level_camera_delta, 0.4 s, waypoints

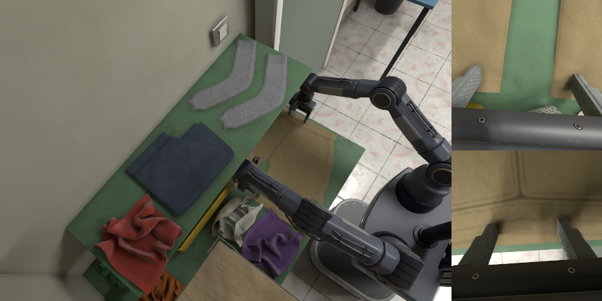R 228 1272 717, -10 98 -14, -81 0 59, 73. L -28 1275 370, 0 100 0, 81 0 -59, 110. Base. Camera 2070, -9 91 40, 100 10 0

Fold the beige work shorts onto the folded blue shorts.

R502505504500500500501 L500502500500500500500 B500500500
